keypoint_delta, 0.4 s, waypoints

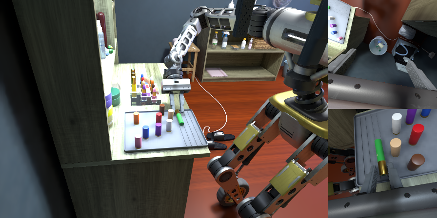R 75 446 707, 11 71 -70, -99 0 -15, 24. L 138 62 277, 0 100 0, 33 0 -95, 110. Base. Camera 469, 3 53 85, 100 -5 0

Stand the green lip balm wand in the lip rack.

R499494500487500499515500503 L500500500 B500500500
